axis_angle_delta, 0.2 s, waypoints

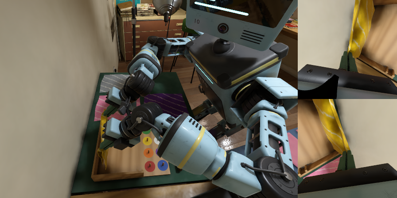R 657 105 178, 65 -10 -75, 75 -10 66, 2. L 671 249 180, 66 -9 -74, -74 11 -67, 2. Base. Camera 605 502 643, -21 -68 -70, -97 24 6

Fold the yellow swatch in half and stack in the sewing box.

right position: 0.4 -0.1 -1.6; rotation: -0.42 -0.90 -0.06 0.4; gripper: 0.4
left position: 0.4 -0.1 -1.7; rotation: -0.20 -0.70 -0.69 0.4; gripper: 0.4
